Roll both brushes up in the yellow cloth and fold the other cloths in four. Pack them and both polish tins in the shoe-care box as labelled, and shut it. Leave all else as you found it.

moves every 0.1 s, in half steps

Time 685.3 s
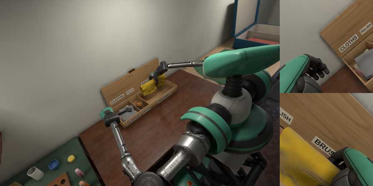C541 R504692494500600500436500577039t516521624i521576626m504574625r487572622l472571609e606646471 L430667391485595527547531417049t515486624i521421625m504421625r487421621l472418609e486634283

hold
hold
R500498500500502500500
hold
hold
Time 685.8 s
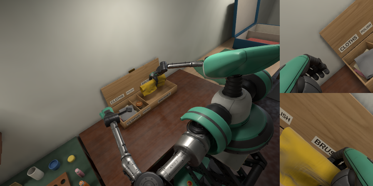C541 R504692494500600500437500578039t516521624i521576626m504574625r487572622l472571609e605646470 L430667391485595527547531417049t515486624i521421625m504421625r487421621l472418609e486634282

hold
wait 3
R502506500
R502514500
R504524501500498500500
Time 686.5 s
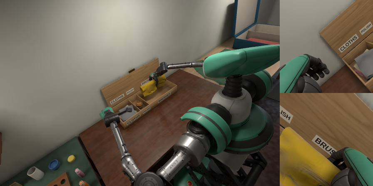C541 R504694494500600500437500578039t516521624i521576626m504574625r487572622l472571609e605646470 L430667391485595527547531417049t515486624i521421625m504421625r487421621l472418609e486634283

R503528503
R503532503
R503534503e504508499
R503536503500498500500
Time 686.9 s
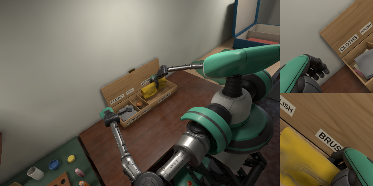C541 R505700495500600500436500577039t516521624i521576626m504574625r487572622l472571609e606649470 L430667391485595527547531417049t515486624i521421625m504421625r487421621l472418609e486634282

R503534503
R502532500
R502526500
R502524498
